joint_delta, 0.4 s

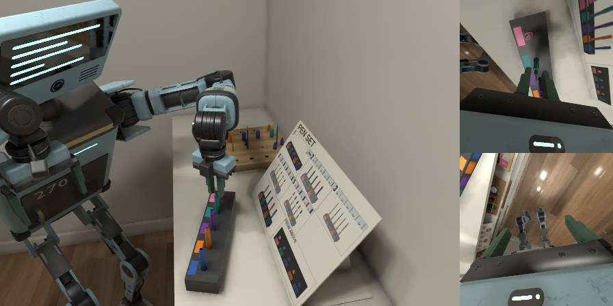R joints 150 34 -80 121 -56 99 -88, 347 -115 1065, 0 0 -100, 0 -100 0, 110. L joints 135 49 -94 110 -80 93 -24, 489 230 931, 0 -1 -100, 100 9 0, 22. Torso joints 334. Base. Camera 952 -259 1489, -54 65 -54, 79 62 -4

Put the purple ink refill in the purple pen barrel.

L508498507496509511499500
